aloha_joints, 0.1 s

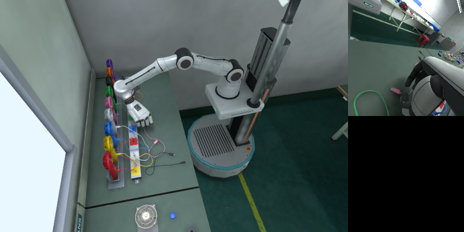R joints 3 60 57 -114 -109 81, 671 78 24, -3 4 -100, -56 83 5, 6, tips 24 47 155, 25 87 157, 9 62 105, -14 57 94, -30 56 84. Torso joints 479. Base. Camera 688 956 1137, -15 -62 -77, -97 25 -1
[0.044, 1.053, 0.988, -1.989, -1.904, 1.413, 0.04, 0.024, 0.047, 0.155, 0.025, 0.087, 0.157, 0.009, 0.062, 0.105, -0.014, 0.057, 0.094, -0.030, 0.056, 0.084, 0.479, 0.000, 0.000, 0.000]

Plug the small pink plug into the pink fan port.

[0.049, 1.050, 1.005, -1.992, -1.889, 1.397, 0.04, 0.024, 0.047, 0.155, 0.025, 0.086, 0.157, 0.009, 0.062, 0.105, -0.014, 0.057, 0.094, -0.030, 0.055, 0.085, 0.479, 0.000, 0.000, 0.000]
